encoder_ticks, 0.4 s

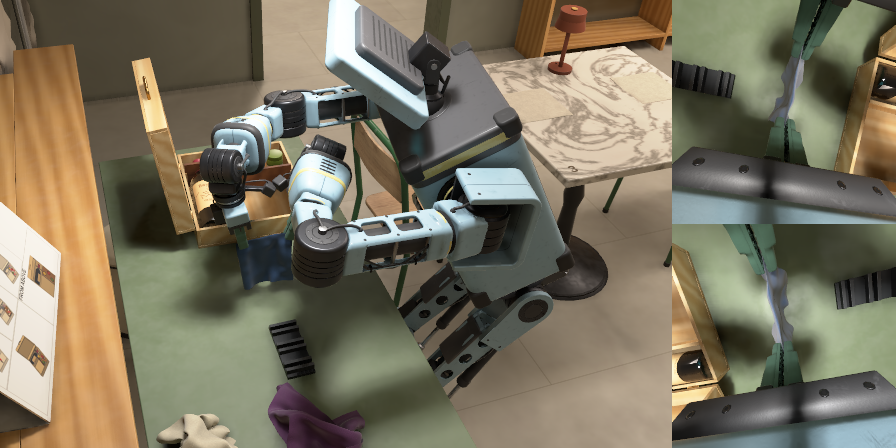R joints 117 -3 -80 62 -89 103 57, 521 56 150, -15 -2 -99, -17 99 0, 3. L joints 122 19 -88 125 74 -100 113, 414 40 151, 37 6 -93, 16 -99 0, 3. Torso joints 388. Base. Camera 546 1307 1192, -14 -77 -62, -99 16 3
3375,2009,1141,2758,1038,3223,2696,3,3437,2262,1042,3465,2892,914,3339,3,388,0,0,2048

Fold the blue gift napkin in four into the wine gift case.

3374,2009,1141,2759,1038,3223,2696,3,3437,2262,1042,3465,2892,914,3339,2,388,0,0,2048
